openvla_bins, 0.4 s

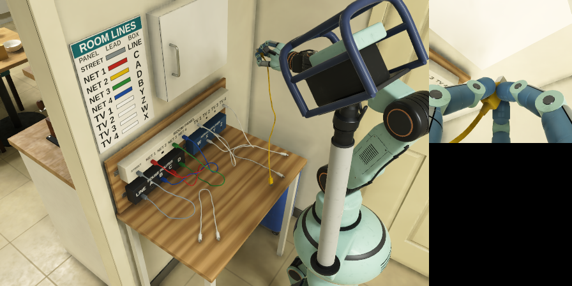R 168 -326 1299, -55 -37 75, 69 -71 16, 6, tips 0 -14 146, 4 2 145, -13 8 146. Base. Camera 1200, -1 -76 -64

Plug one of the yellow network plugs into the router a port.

128 128 128 128 128 128 0 128 128 128 128 128 128 128 128 128 128 128 128
